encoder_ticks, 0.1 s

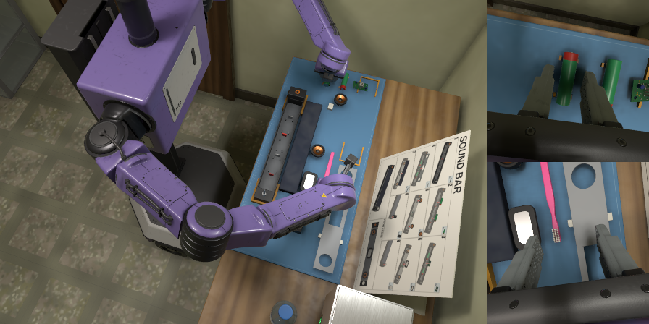R joints 98 30 61 82 107 58 -69, 564 -74 84, 1 41 -91, 100 0 0, 65. L joints 74 61 85 106 25 111 103, 464 354 37, 0 39 -92, 100 0 0, 34. Torso joints 703. Base. Camera 486 -544 1160, -16 40 -90, 95 31 -2
3167,2388,2740,2979,3263,2712,1263,65,2885,2747,3015,3258,2334,3312,3219,34,703,0,0,2048

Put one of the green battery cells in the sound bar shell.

3197,2401,2706,2904,3244,2817,1162,68,2872,2749,3014,3250,2336,3291,3225,0,703,0,0,2048
